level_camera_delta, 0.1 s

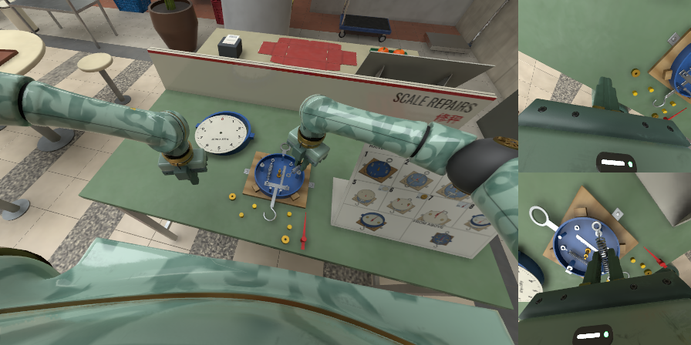R 133 503 341, 0 100 0, 64 0 -77, 14. L -195 501 285, 0 100 0, 99 0 10, 0. Base. Head 9 58. Camera 633, 0 85 53, 100 0 0

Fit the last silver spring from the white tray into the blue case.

R500500500500500500486 L500500500 B512543435 E500500
